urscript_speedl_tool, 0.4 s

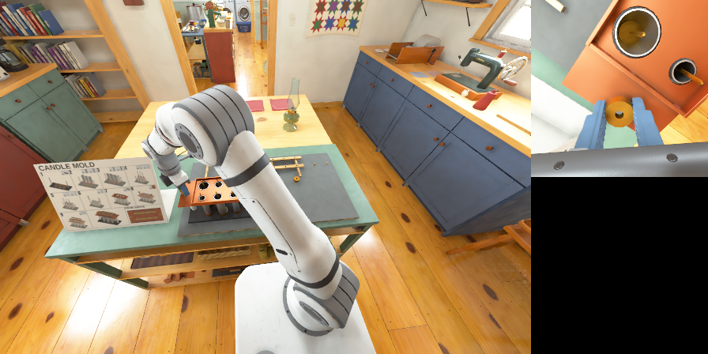R -327 577 430, 0 100 0, 75 0 -66, 27. Base. Head -7 49. Camera 739, 0 75 66, 100 0 0

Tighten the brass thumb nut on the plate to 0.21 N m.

speedl(in_tool([0.000, 0.000, 0.000, 0.00, 0.00, 0.92]), a=5)
rq_move(217)
set_base([0.000, 0.000, 0.000])
set_head([0.00, 0.00])
